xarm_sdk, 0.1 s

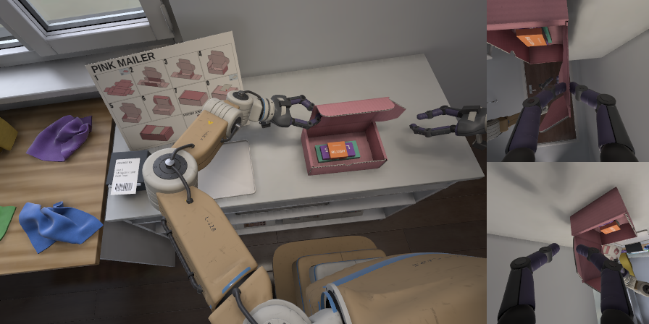R 459 -183 891, 49 56 -67, -68 73 11, 26, tips 0 -22 146, 0 21 146. L 511 92 916, 8 -91 -41, 100 6 7, 0, tips 0 8 144, 0 -8 145. Base. Camera 108 282 1559, 40 4 -91, -9 -99 -8
right.set_servo_cartesian([458.5, -183.4, 891.4, 170.8, 47.4, -143.9])
right.set_gripper_position(176)
right.move_thumb(0.0, -21.6, 145.7)
right.move_index(0.0, 21.2, 146.2)
left.set_servo_cartesian([511.2, 91.8, 916.5, 171.0, 65.3, 85.0])
left.set_gripper_position(0)
left.move_thumb(0.0, 7.6, 144.3)
left.move_index(0.0, -8.1, 144.9)
base.move(0.0, 0.0, 0.0)

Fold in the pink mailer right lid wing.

right.set_servo_cartesian([473.0, -194.7, 893.5, 170.7, 51.4, -135.0])
right.move_thumb(0.0, -21.8, 145.8)
right.move_index(0.0, 21.4, 146.3)
left.set_servo_cartesian([510.3, 91.3, 910.0, 172.1, 65.0, 86.1])
left.move_thumb(0.0, -11.1, 134.3)
left.move_index(0.0, 18.7, 129.1)
